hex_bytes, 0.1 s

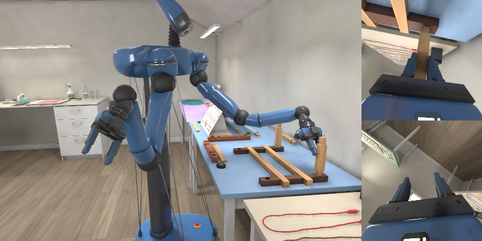R -239 234 607, -22 65 -73, 68 64 36, 60. L 636 413 1022, 6 70 -71, 100 0 8, 29. Base. Camera 1371, -1 23 97, 100 3 0

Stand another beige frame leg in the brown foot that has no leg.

8008008008008008005B98137FE817800800800FFF800800800
